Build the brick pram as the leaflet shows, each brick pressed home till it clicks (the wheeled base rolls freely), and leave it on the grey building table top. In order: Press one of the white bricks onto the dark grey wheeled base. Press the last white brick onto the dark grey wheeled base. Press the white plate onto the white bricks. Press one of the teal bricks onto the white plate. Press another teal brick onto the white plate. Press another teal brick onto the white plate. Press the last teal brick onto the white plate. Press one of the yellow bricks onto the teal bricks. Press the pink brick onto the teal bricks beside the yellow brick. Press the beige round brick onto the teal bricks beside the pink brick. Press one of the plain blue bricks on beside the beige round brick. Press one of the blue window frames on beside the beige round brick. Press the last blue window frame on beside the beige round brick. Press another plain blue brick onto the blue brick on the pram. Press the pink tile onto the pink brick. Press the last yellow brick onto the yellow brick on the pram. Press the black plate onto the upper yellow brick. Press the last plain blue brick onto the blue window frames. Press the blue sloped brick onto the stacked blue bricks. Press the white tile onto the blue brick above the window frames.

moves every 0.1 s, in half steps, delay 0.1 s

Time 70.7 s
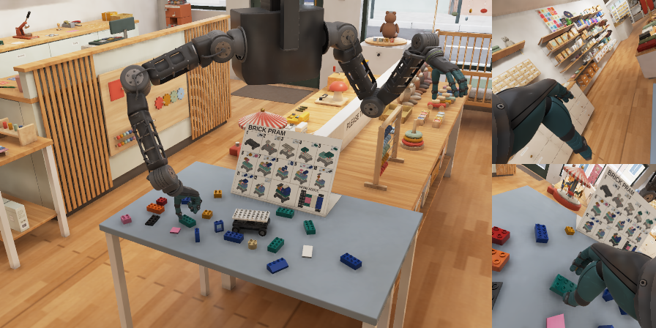C525 R442726631498600502570500571046t515516624i524577625m506577625r490540566e402608658 L670620645511594467470535589096t515512623i521394624m504394625r487393622e632654731

R499530497
R501524498
R498514499
hold
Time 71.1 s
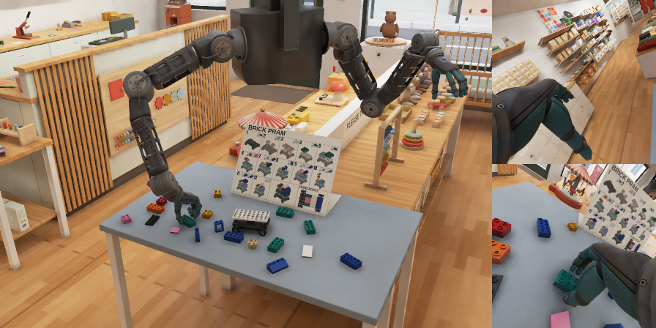C525 R442732631499600502569499572046t515516624i524577625m506577625r490540566e404613658 L670620645511594467470535589096t515512623i521394624m504394625r487393622e632654731

hold
hold
Rt500505500i500495500m500495500
hold
Rt500505500i500495500m500495500
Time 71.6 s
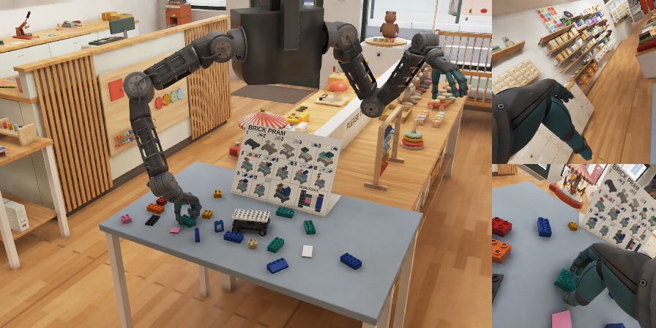C525 R441732631498600502569500572041t515518624i524575625m506575625r490540566e404614658 L670620645511594467470535589096t515512623i521394624m504394625r487393622e632654731

Rt500504500i500495500m500495500
Rt500504500i500495500m500495500
Rt500504500i500495500m500495500
Rt500504500i500495500m500495500
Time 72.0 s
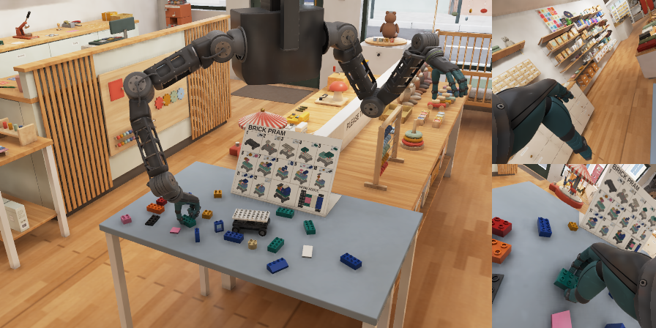C525 R441732631498600502569500572030t515523625i524569625m506569625r490540566e404614658 L670620645511594467470535589096t515512623i521394624m504394625r487393622e632654731

Rt500501500i500499500m500499500
Rt501513497i499494499m500495498r500500498
Rt502526492i498489496m499489495r500500497
Rt503535487i498483494m499484493
Rt503533487r500500497
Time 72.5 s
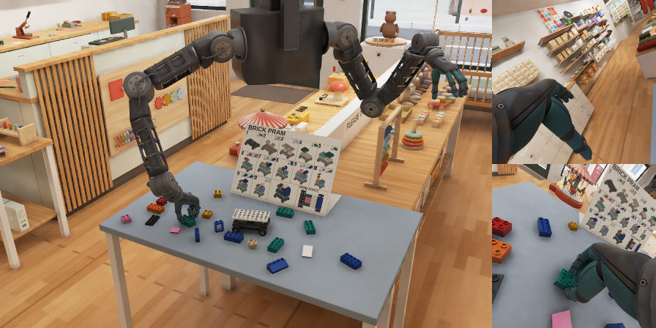C525 R441732631498600502569500572026t515525624i524567626m506567625r490540565e404614658 L670620645511594467470535589096t515512623i521394624m504394625r487393622e632654731

R502490501t503533487i498483494m499484493r500500497
R503474499497496501500
R508454498496490500500r500500497
R522438499496484500500
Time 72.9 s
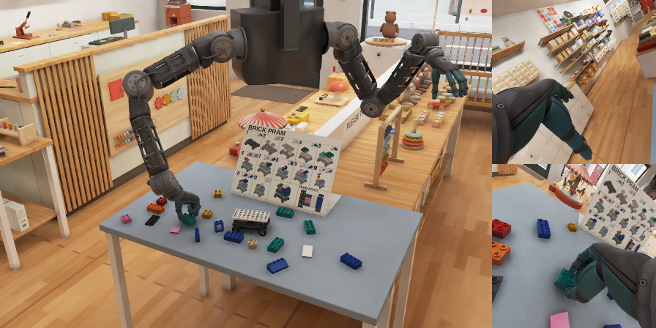C525 R442730631498600501569500573025t515526624i524567625m506567625r490540561e403612658 L670620645511594467470535589096t515512623i521394624m504394625r487393622e632654731

R545434500494480499500i498482494m500483493r500501497
R569440498491476499500
R588452498491474499500
R597464499491472499500r500501498
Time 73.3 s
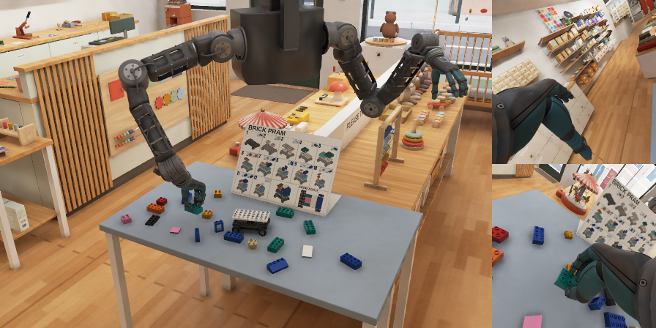C525 R448719630498600497560504580025t515526624i524566625m506567625r490541558e401603656 L670620645511594467470535589096t515512623i521394624m504394625r487393622e632654731

R603476498490472496500e518540486
R604486496490472496500
R601492497490474496500
R595496498492476495500
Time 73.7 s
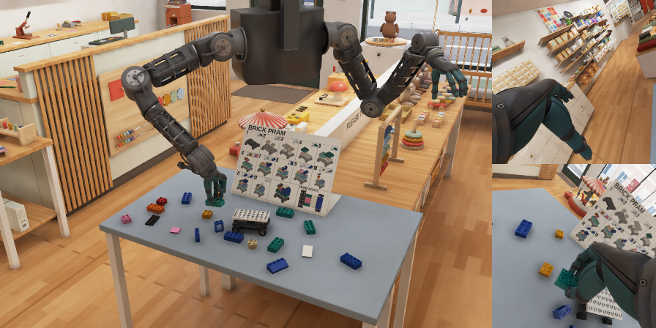C525 R471711629501599489541510591025t515526624i524566625m506567625r490542556e405610654 L670620645511594467469534589096t515512623i521394624m504394625r487393622e632654731

R584498498493478496500
R572502498493482496500
R555508499495486497500
R533518499497490498500
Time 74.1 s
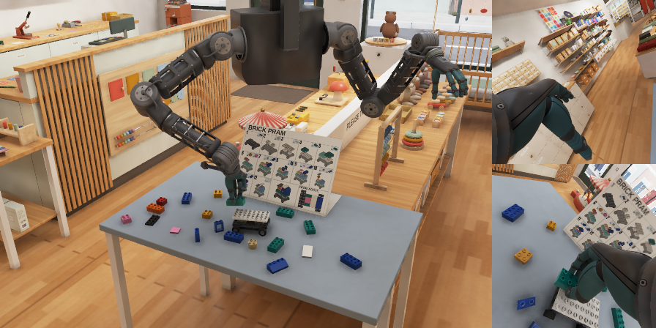C525 R489711629506598484526514595025t515526624i524566625m506567625r490542556e412623651 L670620645511594467469535589096t515512623i521394624m504394625r487393622e632654731

R516518501498494499500
R506510501
hold
hold
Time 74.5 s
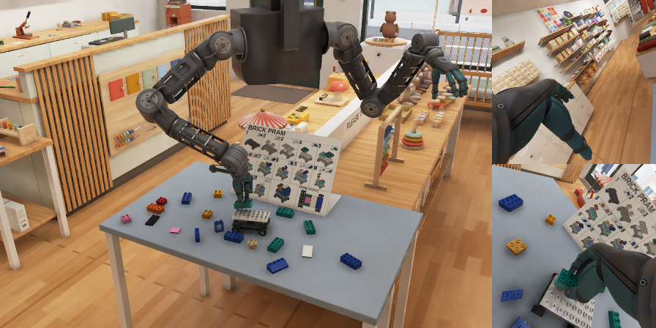C525 R494714629508598483521515596025t515526624i524566625m506567625r490542556e416627650 L670620645511594467470535589096t515512623i521394624m504394625r487393622e632654731

hold
R498504499
R499508497501500503500
R499512497
R499510497
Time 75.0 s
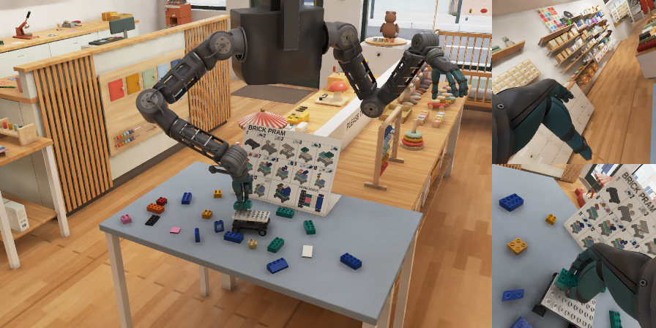C525 R494714628507598483521515596025t515526624i524566625m506567625r490542556e416628650 L670620645511594467470535589096t515512623i521394624m504394625r487393622e632654731

R498506499
R501502498
R506502499
hold
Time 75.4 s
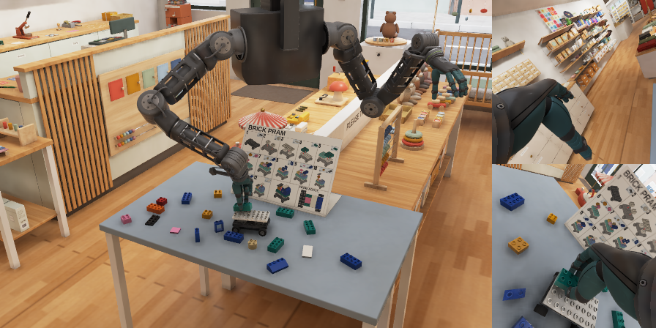C525 R494716628507598483521515596025t515526624i524566625m506567625r490542556e417629650 L670620645511594467470535589096t515512623i521394624m504394625r487393622e632654731

R501500498
R499500497
R501502494502500501500
R503504492510500506500
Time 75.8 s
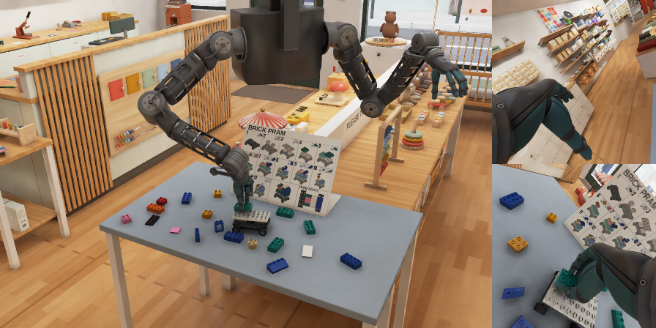C525 R494716628507598483521515596025t515526624i524566625m506567625r490542556e418629649 L670620645511594467470535589096t515512623i521394624m504394625r487393622e632654731

R504504490520500513500
R506506490524502515500
R504508493522500514500
R501510498514500508500
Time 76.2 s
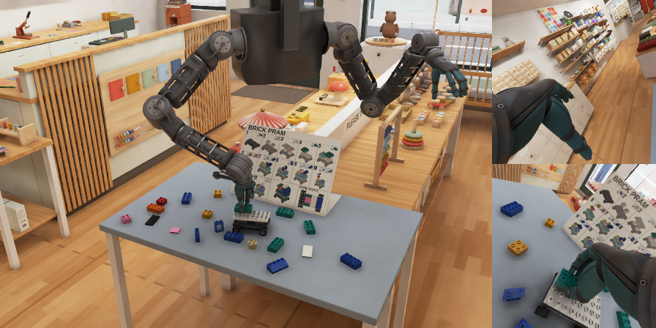C525 R495717627500600495521505598025t515526624i524566625m506567625r490542556e423633646 L670620645511594467469535589096t515512623i521394624m504394625r487393622e632654731

R500514504
R496518507
R496520507t505533487r500501500
R497524508
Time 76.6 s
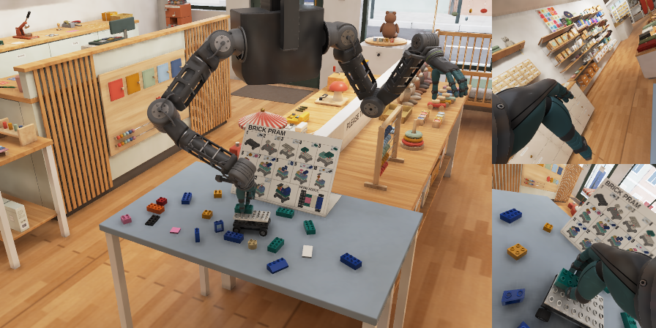C525 R495717626496600501521500598025t515526624i524566625m506566625r490542556e426635645 L670620645511594467470535589096t515512623i521394624m504394625r487393622e632654731

R496524510
R495526511
R494530513
R501500503
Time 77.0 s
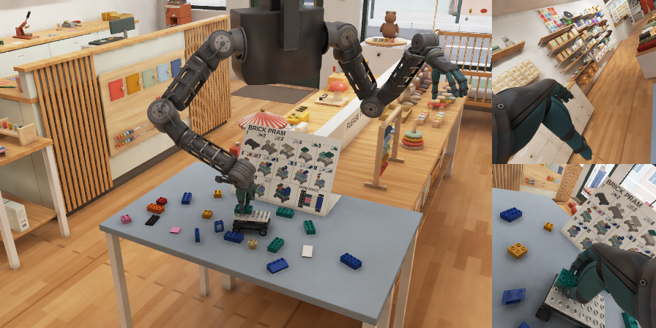C525 R495718626497600500521500598025t515526624i524566625m506566624r490543556e426635645 L670620645511594467469535589096t515512623i521394624m504394625r487393622e632654731

R502500501
hold
hold
hold
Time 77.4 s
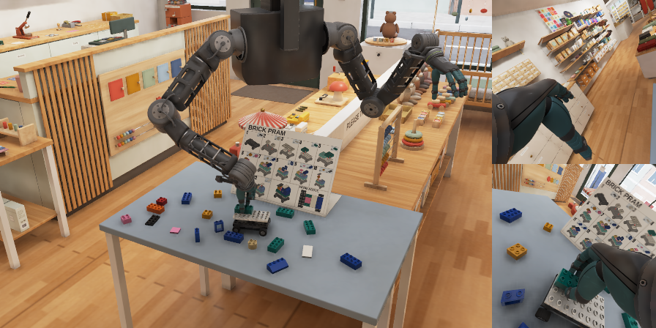C525 R495718627496600501521500598025t515525624i524566625m506566625r490543556e427635645 L670620645511594467469535589096t515512623i521394624m504394625r487393622e632654731

hold
hold
hold
R500506500t503530490i498485496m499486495
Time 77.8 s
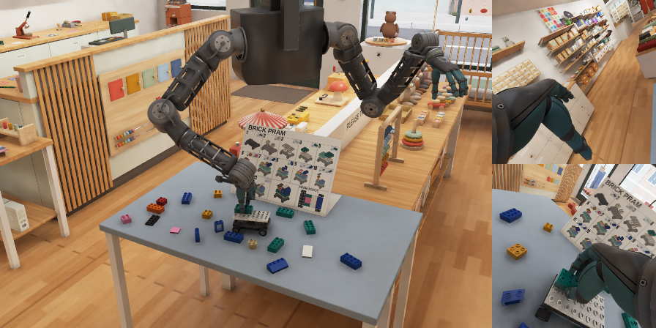C525 R495718627496600501521500598025t515525624i524566625m506566625r490543556e427635645 L670620645511594467470535589096t515512623i521394624m504394625r487393622e632654731

Rt501514497i499493499m500493498
Rt500499500i500501500m500501500
R498504499500500500500t500497500i500502500m500502500
R498500499t500496500i500504500m500504500
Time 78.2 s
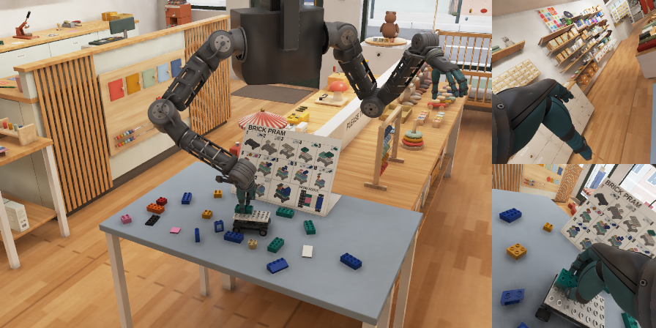C525 R495718627496600501521500598027t515524624i524567625m506567625r490543556e427635645 L670620645511594467470535589096t515512623i521394624m504394625r487393622e632654731

R500492500t500488500i500513500m500513500r500499503
R501474498t500476500i500525500m500526500r500499505
R504456493500502500500t500480500m500522500r500499505
R523456467500508500500m500512500r500499505
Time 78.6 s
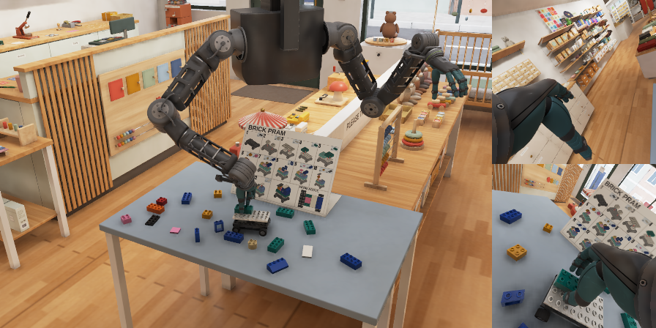C525 R495716627496600501521500598054t515512624i524581626m506581625r490542559e426635645 L670620645511594467470535589096t515512623i521394624m504394625r487393622e632654731

R543470442500514500500t500497500r500499505
R563488421498518499500r500499504
R567500415498518499500
R566510412499518497500
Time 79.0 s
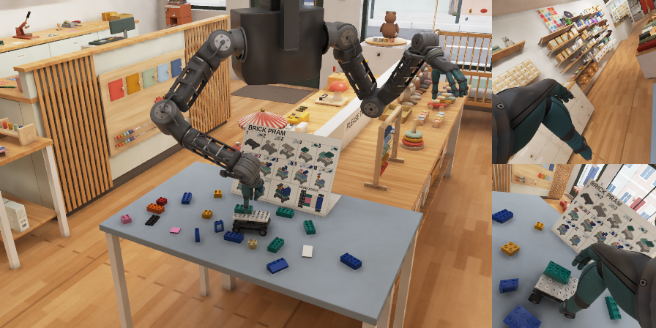C525 R503709616497600501529500596078t515500624i524594625m506593625r490541565e432636640 L670620645511594467469535589096t515512623i521394624m504394625r487393622e632654731

R566518412499518497500
R561532418498518499500
R553542429497516501500
R539552449497514501500
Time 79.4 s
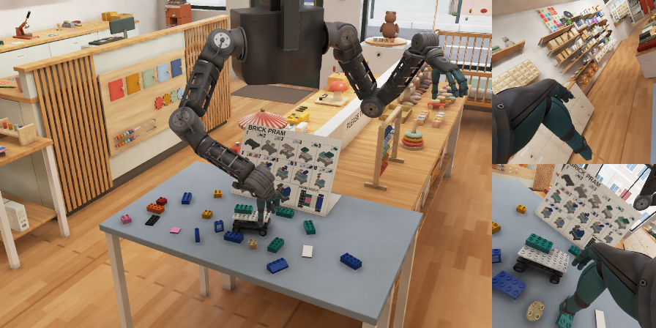C525 R516713598498600502542499591078t515500624i524594625m506593625r490540566e450640633 L670620645511594467469535589096t515512623i521394624m504394625r487393622e632654731

R527556465498512499500
R512552481498510499500
R505540492
R499522497497504501500
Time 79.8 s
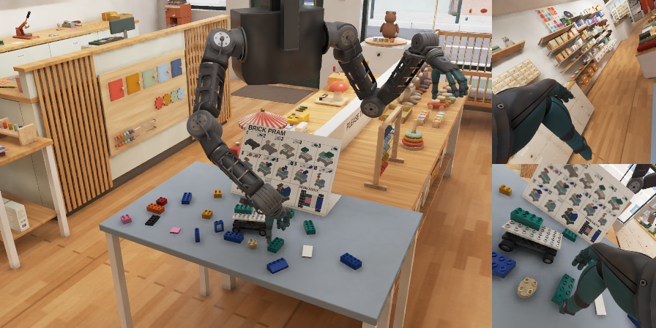C525 R522723590499600502550499587078t515500624i524594625m506593625r490540566e464642630 L670620645511594467469535589096t515512623i521394624m504394625r487393622e632654731

hold
R500502500
hold
hold
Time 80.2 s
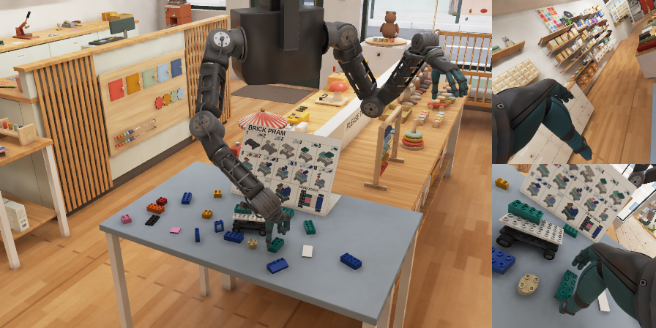C525 R522726590498600501551500586078t515500624i524594625m506593625r490540566e465642630 L670620645511594467470535589096t515512623i521394624m504394625r487393622e632654731

R502508501
R502518504499498497500
R504524505
R502524504500500500500
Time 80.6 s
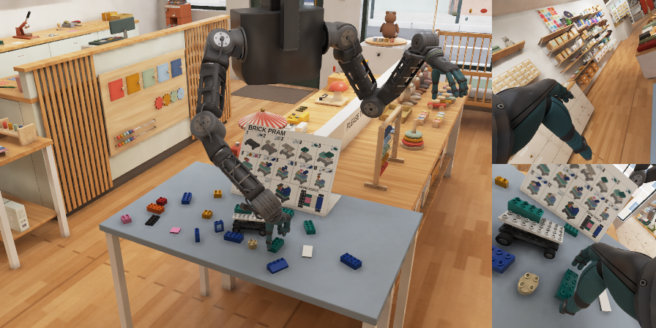C525 R523728590499600501551500586078t515500624i524594625m506593625r490540566e466642630 L670620645511594467470535589096t515512623i521394624m504394625r487393622e632654731

R500514500
hold
hold
hold
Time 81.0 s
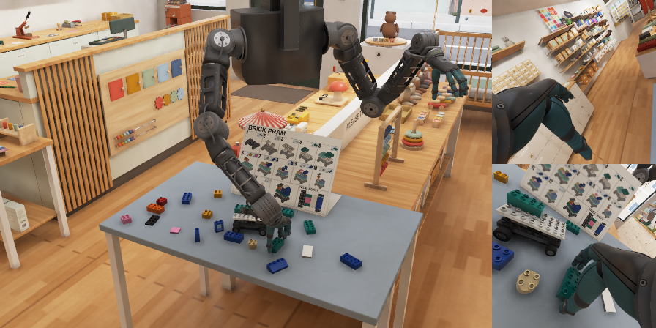C525 R523731590499600501551500586078t515500624i524594625m506593625r490540566e468643631 L670620645511594467470535589096t515512623i521394624m504394625r487393622e632654731

Rt500505500i500495500m500495500
hold
Rt500505500i500495500m500495500
Rt500505500i500495500m500495500
Rt500505500i500495500m500495500
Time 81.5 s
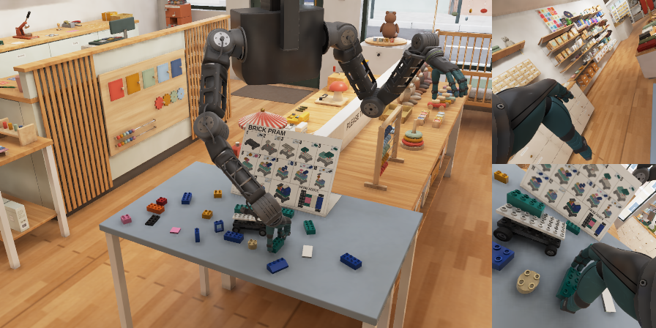C525 R523731590499600501551500586069t515505624i524589625m506588625r490540566e468643631 L670620645511594467470535589096t515512623i521394624m504394625r487393622e632654731

Rt500504500i500495500m500495500
Rt500499500i500495500m500495500
Rt500505500i500498500m500498500
Rt501520498i499493499m500493498r500500498
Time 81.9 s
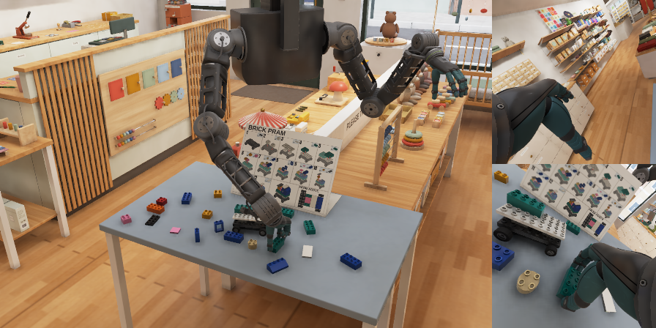C525 R523731590499600501551500586061t515507624i524584625m506583625r490540566e468643631 L670620645511594467470535589096t515512623i521394624m504394625r487393622e632654731

Rt502534495i499487499m500488497r500500497
R500498500500502500500t503536493i499484498m500484496
R500480500500508500500t503536492i499481498m500481496r500500497
R498462499502516501500r500500497
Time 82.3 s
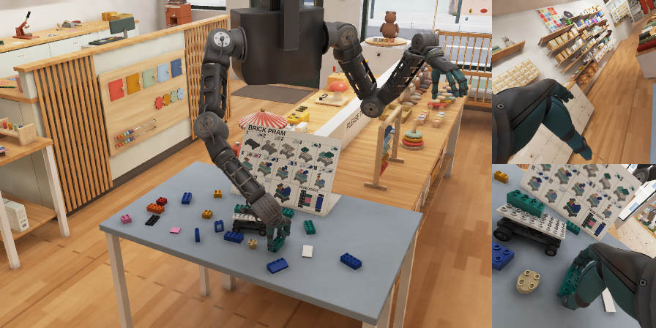C525 R523731590499600501551500586058t515511624i524583625m506583625r490541563e468643631 L670620645511594467470535589096t515512623i521394624m504394625r487393622e632654731

R494450501504526500500m499481496
R490448508507534500500r500501497e436494512
R484450514507538500500e427494518
R479452518506538501500
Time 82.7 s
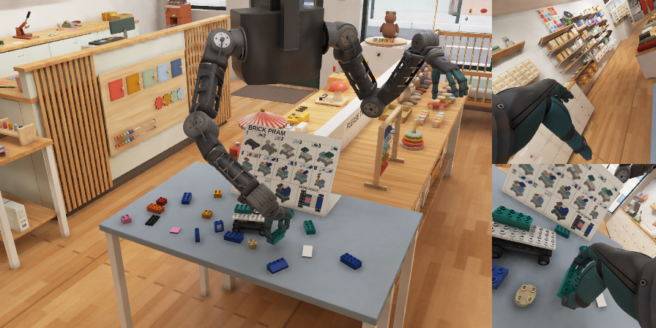C525 R522722591499600503565498576057t515511624i524583625m506583625r490541560e458643632 L670620645511594467470535589096t515512623i521394624m504394625r487393622e632654731

R474458524507538500500r500501498
R469462528507538500500
R462470531508538498500
R461474532507538497500r500501499
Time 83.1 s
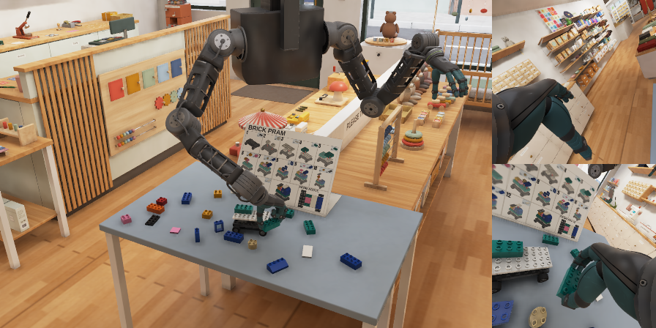C525 R517713596500600508583495555057t515511624i524583625m506583625r490542557e442641639 L670620645511594467470535589096t515512623i521394624m504394625r487393622e632654731

R458480533507538497500
R457484535506536499500
R456488536507536497500
R456492536507538497500
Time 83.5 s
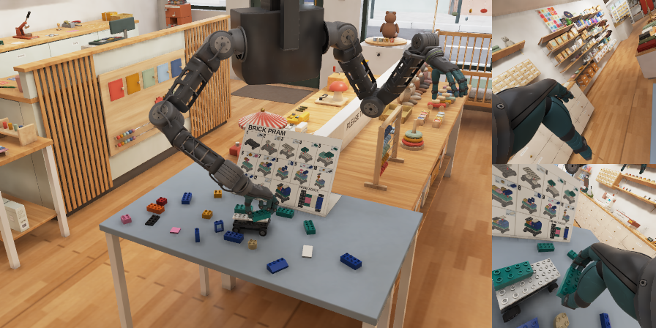C525 R509708603504599512595492530057t515511624i524583625m506583625r490543556e426637649 L670620645511594467470535589096t515512623i521394624m504394625r487393622e632654731

R456496536507538497500
R456498536505538496500
R457498539506538494500
R458502537505536496500
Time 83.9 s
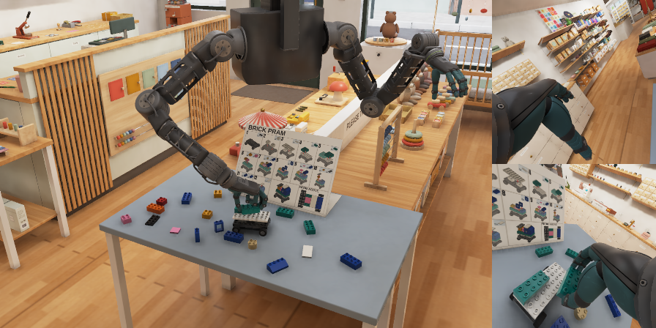C525 R500707610510598514599489503057t515511624i524583625m506583625r490543556e413629659 L670620645511594467470535589096t515512623i521394624m504394625r487393622e632654731

R466512528502530497500
R477520519502522497500e479476518
R489516510502512497500
hold
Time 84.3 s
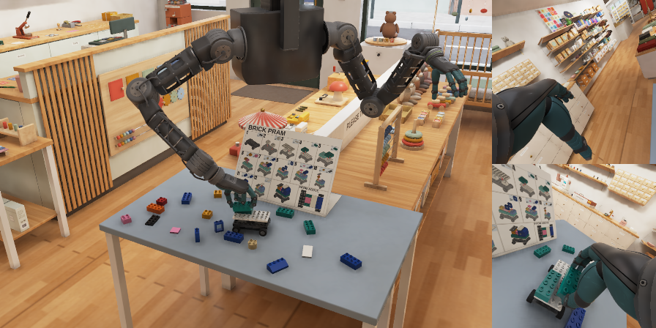C525 R493709616516598513597486481057t515511624i524583625m506583625r490543556e405621666 L670620645511594467470535589096t515512623i521394624m504394625r487393622e632654731

hold
hold
hold
R499504502
R497508501500502500500
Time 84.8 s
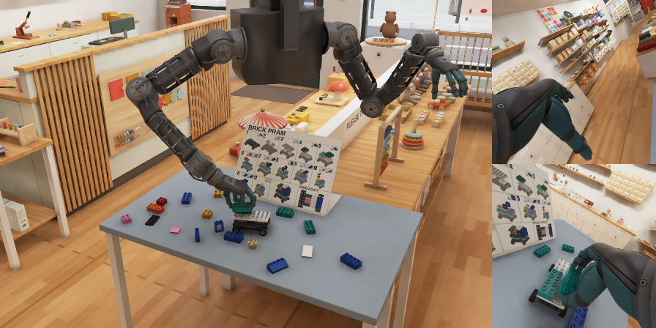C525 R492710617517598514597486479057t515511624i524583625m506583625r490543556e405621666 L670620645511594467470535589096t515512623i521394624m504394625r487393622e632654731

R496512502
R496512502
R497512501
R500512500
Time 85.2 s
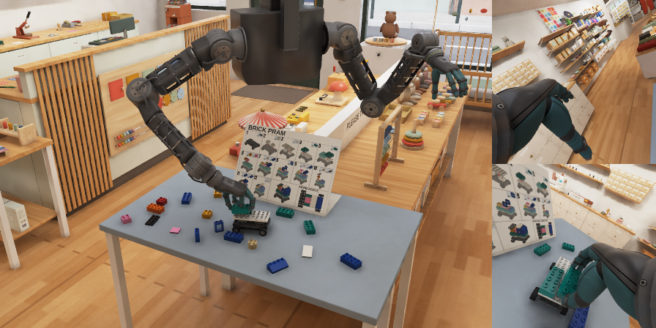C525 R492712617517598513597486478057t515511624i524583625m506583625r490543556e405622667 L670620645511594467470535589096t515512623i521394624m504394625r487393622e632654731

R501512498
R500510500
R500508500
R500506500
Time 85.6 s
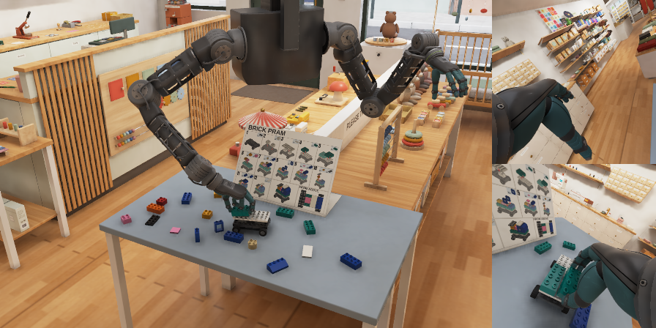C525 R492714617517598514597486479057t515511624i524583625m506583625r490543556e406624667 L670620645511594467470535589096t515512623i521394624m504394625r487393622e632654731

R503504499
R504502498
R504500498
R503500499
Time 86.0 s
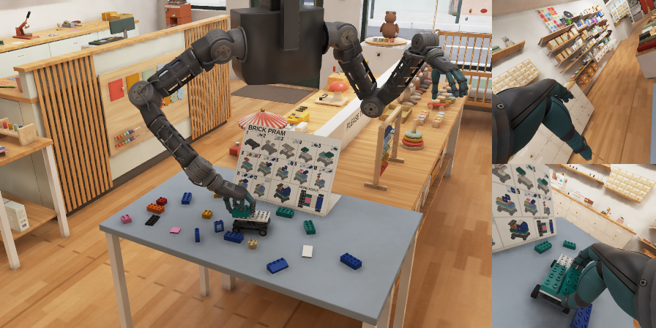C525 R492715617517598514597486479057t516511624i524583625m506583625r490543556e407625667 L670620645511594467470535589096t515512623i521394624m504394625r487393622e632654731

R502500504
R503502507497500501500
R505504508492500509500
R506506509487500518500
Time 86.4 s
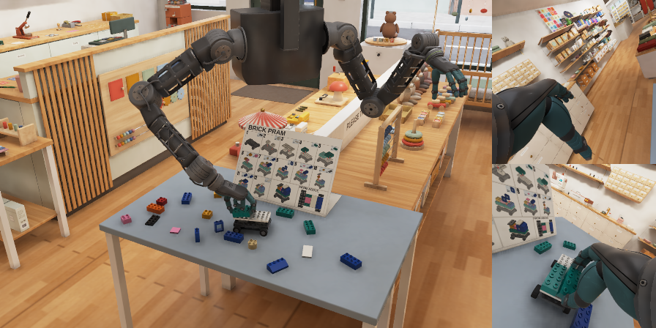C525 R493715617517598513597486479057t515511624i524583625m506583625r490543556e407625667 L670620645511594467470535589096t515512623i521394624m504394625r487393622e632654731

R507506507484500523500
R507508507485500521500
R504510505490500513500
R500512507
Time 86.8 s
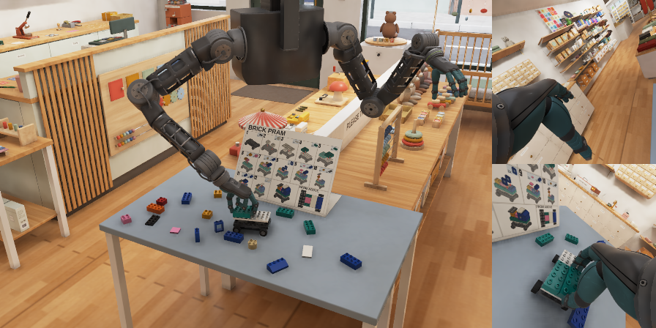C525 R493717618503600503598497479057t515511624i524583625m506583625r490543556e406622665 L670620645511594467469535589096t515512623i521394624m504394625r487393622e632654731

R496516507501500503500
R496520507
R496522510
R494526510
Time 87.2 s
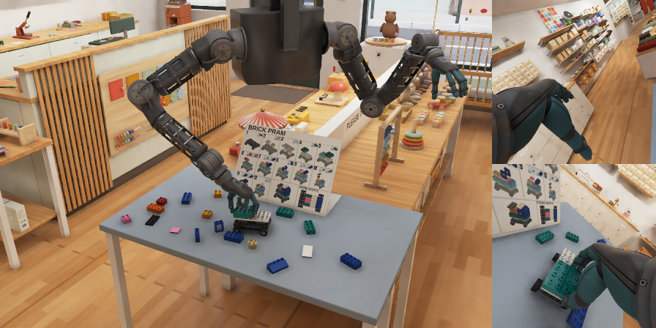C525 R494717618501600501598499479057t515511624i524583625m506583625r490543556e406623665 L670620645511594467469535589096t515512623i521394624m504394625r487393622e632654731

R493530512
R495530511
R493532515
R502502504500500500500
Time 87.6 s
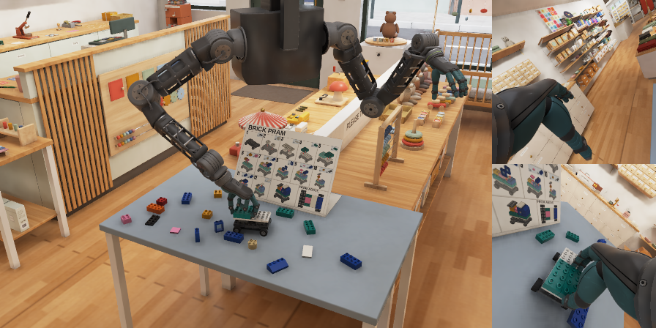C525 R494718618501600500598499479057t515510624i524583625m506582625r490543556e406624665 L670620645511594467469535589096t515512623i521394624m504394625r487393622e632654731

R499498502502500501500 L501500503
hold
R498502499
hold
